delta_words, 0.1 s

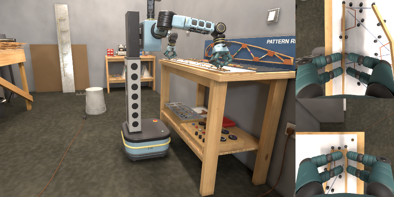R 420 121 1032, 8 94 -33, -97 0 -24, 6, tips 19 -11 109, 19 11 109, -19 11 109, -19 -11 109. L 219 121 1853, -8 94 33, 97 0 24, 9, tips 19 13 109, 19 -13 109, -19 -11 109, -19 11 109. Base. Camera 998, 0 28 96, 100 0 0

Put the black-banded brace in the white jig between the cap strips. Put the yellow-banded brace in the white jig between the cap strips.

R right 23 up 11 away 35 tipaway 0 open 1t500500500i500500500m500500500r500500500 L right 28 up 10 away 16 open 1t500500500i500500500m500500500r500500500 B500500500
